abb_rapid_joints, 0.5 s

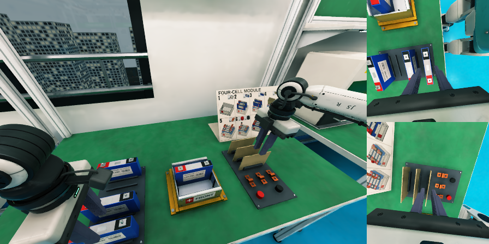R joints 103 72 -101 101 -86 91 -63, 434 -406 131, 0 0 -100, -100 -3 0, 22. L joints 107 50 -98 137 101 -86 -3, 298 170 140, 0 0 -100, -100 -2 0, 44. Torso joints 334. Base. Camera 156 -18 519, 80 -17 -58, -21 -98 0
T_ROB_R: MoveAbsJ [103.4,72.4,-100.6,101.1,-85.7,91.3,-63.4], vmax, fine, tool0;
T_ROB_R: g_MoveTo 22.1;
T_ROB_L: MoveAbsJ [107.3,50.1,-98.2,137.0,101.2,-85.6,-3.0], vmax, fine, tool0;
T_ROB_L: g_MoveTo 43.8;
Set_torso [333.6];
Set_base [0.0,0.0,0.0];

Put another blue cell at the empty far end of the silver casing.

T_ROB_L: MoveAbsJ [101.7,50.4,-102.1,137.5,93.0,-82.3,-2.6], vmax, fine, tool0;
